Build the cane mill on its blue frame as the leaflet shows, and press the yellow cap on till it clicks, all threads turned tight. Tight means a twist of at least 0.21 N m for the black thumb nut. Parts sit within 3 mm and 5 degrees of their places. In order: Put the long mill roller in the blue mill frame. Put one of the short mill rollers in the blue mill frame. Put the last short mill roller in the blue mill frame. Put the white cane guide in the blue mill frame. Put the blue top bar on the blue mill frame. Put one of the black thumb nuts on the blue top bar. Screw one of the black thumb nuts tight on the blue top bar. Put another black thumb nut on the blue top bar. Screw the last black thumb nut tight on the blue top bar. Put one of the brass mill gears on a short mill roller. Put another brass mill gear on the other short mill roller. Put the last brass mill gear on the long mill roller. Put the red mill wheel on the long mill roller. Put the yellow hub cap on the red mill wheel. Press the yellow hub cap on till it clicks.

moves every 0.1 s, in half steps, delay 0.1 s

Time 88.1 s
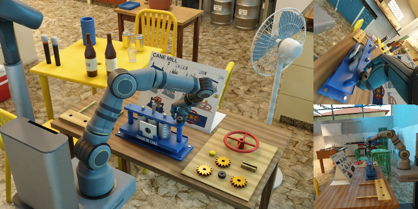C531 R518705554500600501429499570021t512516604i513563605m505537561e466640515

R552498487m500500501
R585500540m500500501
R573502579
R531502600i499496499
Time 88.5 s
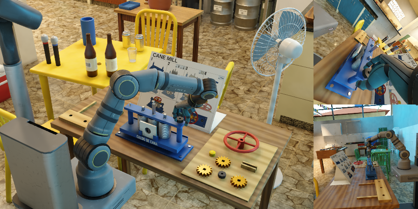C531 R525705556500600500428500569027t512516604i515574606m505537562e473645518

R480502580i498487499
R424500528i499495499
R405498470i499499500
R427498421
